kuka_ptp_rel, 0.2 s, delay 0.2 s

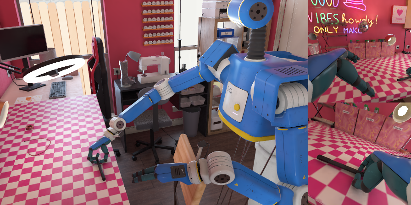R joints 48 42 -64 58 90 -17 11, 720 -175 -2, 10 45 -89, 98 8 16, 4, tips 19 31 105, 19 56 106, 6 44 72. L joints -2 23 13 127 49 -57 27, 537 242 214, 42 -63 -65, -90 -24 -35, 96, tips 15 12 123, 21 -106 124, 4 -106 125. Torso joints 781. Base. Camera 660 870 736, -20 -90 -38, -97 23 -3

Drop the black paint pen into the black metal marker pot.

R: PTP_REL {A1 1.11, A2 2.23, A3 -1.59, A4 3.35, A5 -3.76, A6 0.02, A7 6.18}
R: GRIP(0.0)
R: SET_thumb({thumb_x 0.4, thumb_y 2.2, thumb_z -1.1})
R: SET_index({index_x 1.0, index_y -1.9, index_z -0.4})
R: SET_middle({middle_x 0.0, middle_y -0.1, middle_z -1.0})
L: PTP_REL {A1 -0.19, A2 0.01, A3 0.10, A4 0.22, A5 0.10, A6 0.01, A7 -0.02}
